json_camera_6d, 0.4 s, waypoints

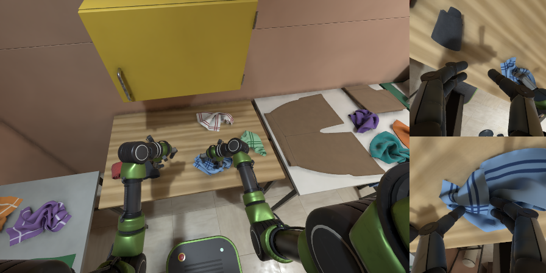R 26 141 932, -22 52 83, 94 33 5, 44, tips 0 -31 145, 12 30 146, -12 31 146. L -174 105 789, -2 40 92, 81 -53 25, 36, tips 0 27 145, 12 -26 147, -12 -27 147. Base. Head -9 54. Camera 1654, 0 -58 -81
{"right": {"position": [0.026, 0.141, 0.932], "rotation": [0.246, -0.791, 0.560, 0.943, 0.328, 0.049], "gripper": 0.044, "thumb": [0.000, -0.031, 0.145], "index": [0.012, 0.030, 0.146], "middle": [-0.012, 0.031, 0.146]}, "left": {"position": [-0.174, 0.105, 0.789], "rotation": [-0.580, -0.750, 0.317, 0.814, -0.525, 0.248], "gripper": 0.036, "thumb": [0.000, 0.027, 0.145], "index": [0.012, -0.026, 0.147], "middle": [-0.012, -0.027, 0.147]}, "base": [0.000, 0.000, 0.000], "head": [-0.152, 0.951]}

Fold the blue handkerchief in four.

{"right": {"position": [0.025, 0.143, 0.934], "rotation": [0.244, -0.792, 0.560, 0.951, 0.307, 0.020], "gripper": 0.045, "thumb": [0.000, -0.032, 0.145], "index": [0.012, 0.031, 0.146], "middle": [-0.012, 0.031, 0.146]}, "left": {"position": [-0.174, 0.105, 0.789], "rotation": [-0.580, -0.750, 0.318, 0.814, -0.525, 0.248], "gripper": 0.036, "thumb": [0.000, 0.027, 0.145], "index": [0.012, -0.026, 0.147], "middle": [-0.012, -0.026, 0.147]}, "base": [0.000, 0.000, -0.001], "head": [-0.152, 0.949]}
